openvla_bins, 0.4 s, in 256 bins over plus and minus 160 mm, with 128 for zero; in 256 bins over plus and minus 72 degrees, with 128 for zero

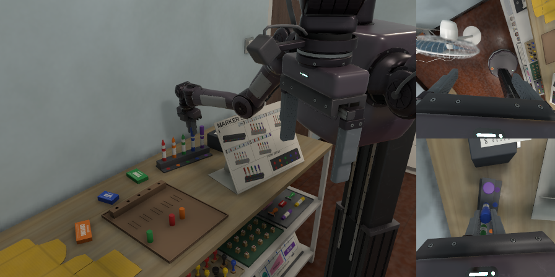R -72 -36 1666, 14 82 56, 73 30 -61, 20. L 139 15 485, 1 90 44, -34 -41 84, 110. Base. Camera 1647, -1 -90 -44

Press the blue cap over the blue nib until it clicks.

128 132 130 128 128 128 76 128 128 128 128 128 128 255 128 128 128
